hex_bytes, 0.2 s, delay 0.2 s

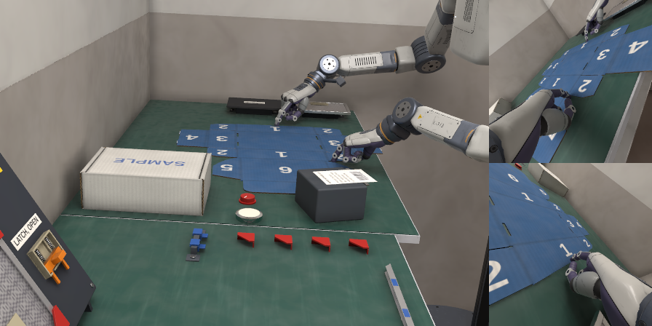R 173 524 1887, -15 98 -8, -86 -18 -49, 0, tips 32 78 94, 28 112 120, 5 40 64, -10 37 59, -22 37 55. L 303 523 1475, -15 98 10, 81 18 -55, 0, tips 33 -78 95, 29 -111 121, 5 -40 64, -10 -38 59, -22 -37 55. Camera 520, 2 33 94, 100 -5 0

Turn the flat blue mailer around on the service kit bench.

9716517B2800800800FFF8008008008017F380B80080080080080080080080080070E7E7807800800800FFF800800800800800800800800800800800800800800800
